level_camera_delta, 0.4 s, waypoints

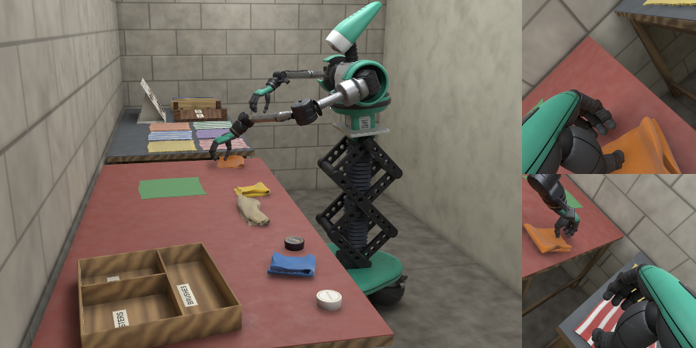R -4 435 2708, -13 98 -13, -84 -18 -51, 40, tips 15 19 124, 21 75 125, 4 74 125, -12 75 122, -27 77 110. L -192 608 2380, -10 99 -1, 99 10 5, 29, tips 15 -25 124, 21 -69 125, 4 -69 125, -13 -70 122, -28 -71 110. Base. Camera 641, 0 28 96, 100 0 0

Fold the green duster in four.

R500500500t500501500i500500500m500500500r500499500l500500500 L498499500500500500516t500508500i500492500m500492500r500492500l500492500 B500500500
